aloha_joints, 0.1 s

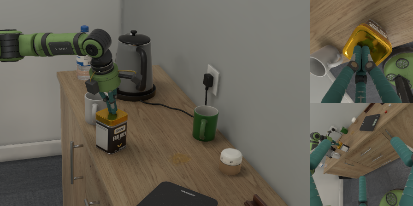R joints 38 20 -5 136 -109 88 16, 437 -43 338, 45 84 -30, 82 -52 -25, 102. L joints -18 77 32 82 -119 95 39, 343 665 130, 4 28 -96, 82 -55 -13, 2. Torso joints 677. Camera 1235 -386 805, -52 74 -43, 80 60 6
[-0.314, 1.351, 0.552, 1.440, -2.071, 1.660, 0.678, 0.02, 0.659, 0.341, -0.095, 2.367, -1.902, 1.531, 0.276, 1.00, 0.677]

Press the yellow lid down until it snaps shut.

[-0.301, 1.356, 0.451, 1.391, -2.039, 1.578, 0.679, 0.00, 0.657, 0.341, -0.095, 2.368, -1.903, 1.530, 0.275, 1.00, 0.676]
